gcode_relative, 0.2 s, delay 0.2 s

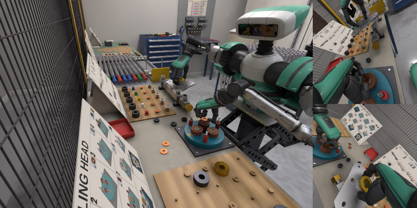R 406 -167 155, 0 1 -100, 90 44 0, 39, tips 15 19 124, 23 73 125, 7 74 125, -10 43 55, -22 42 51. L 400 82 61, 0 0 -100, -50 87 0, 13, tips 17 -28 106, 17 -67 108, 6 -44 65, -10 -41 58, -22 -41 53. Base. Camera 805 591 480, -29 -83 -48, -95 32 1

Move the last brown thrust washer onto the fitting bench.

T1 G91 G1 X0.0 Y0.0 Z0.0 A0.0 B0.0 C0.0 S24.3
T2 G91 G1 X21.7 Y9.9 Z11.2 A0.0 B0.0 C1.9 S10.1
T2 M100 (index) -0.6 0.9 0.2
T2 M100 (middle) 0.0 0.0 1.4
T2 M100 (ring) -0.4 0.5 1.4
